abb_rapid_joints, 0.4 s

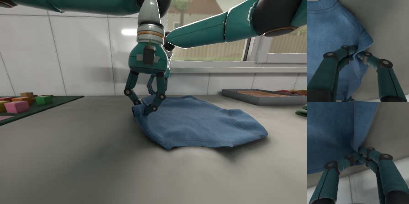R joints 116 34 -73 55 86 -72 -38, 702 -10 815, 24 20 -95, 6 97 23, 0, tips 0 -4 141, 12 8 145, -12 6 144. L joints 123 43 -80 109 96 -91 2, 436 24 825, 2 11 -99, 0 99 11, 0, tips 0 6 142, 12 -8 145, -12 -9 145. Torso joints 339. Base. Head 0 15. Camera 183 0 909, 97 0 -26, 0 -100 0
T_ROB_R: MoveAbsJ [115.9,33.9,-72.9,55.4,86.3,-72.3,-37.8], vmax, fine, tool0;
T_ROB_R: g_MoveTo 0.0;
T_ROB_R: Set_thumb [0.0,-3.5,141.4];
T_ROB_R: Set_index [11.5,8.3,144.9];
T_ROB_R: Set_middle [-11.5,6.2,144.1];
T_ROB_L: MoveAbsJ [122.9,43.4,-80.4,108.6,95.6,-91.0,1.8], vmax, fine, tool0;
T_ROB_L: g_MoveTo 0.0;
T_ROB_L: Set_thumb [0.0,6.3,142.2];
T_ROB_L: Set_index [11.5,-8.0,145.1];
T_ROB_L: Set_middle [-11.5,-8.9,145.1];
Set_torso [339.2];
Set_base [0.0,0.0,0.0];
Set_head [0.0,15.0];

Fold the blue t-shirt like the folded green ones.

T_ROB_R: MoveAbsJ [111.8,39.7,-68.4,59.7,91.5,-67.5,-44.8], vmax, fine, tool0;
T_ROB_R: Set_thumb [0.0,12.3,132.1];
T_ROB_R: Set_index [11.5,-7.7,137.5];
T_ROB_R: Set_middle [-11.5,-7.7,137.0];
T_ROB_L: MoveAbsJ [127.2,35.7,-82.6,101.8,97.7,-96.6,3.2], vmax, fine, tool0;
T_ROB_L: Set_thumb [0.0,-10.9,132.6];
T_ROB_L: Set_index [11.5,8.7,137.1];
T_ROB_L: Set_middle [-11.5,6.8,137.8];
Set_torso [340.6];
Set_head [0.1,15.0];
